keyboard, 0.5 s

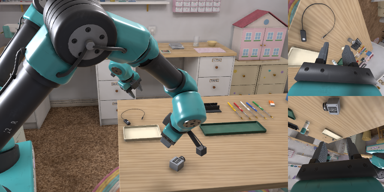R 96 468 719, -16 81 57, -65 35 -68, 55. L -40 478 1134, 34 85 41, 70 -52 49, 41. Camera 1433, 0 41 91, 100 0 0

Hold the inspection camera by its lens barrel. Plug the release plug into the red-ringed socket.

R> f1 w1 k4 q11 l5 L> d10 f17 w5 k1 e6 j8
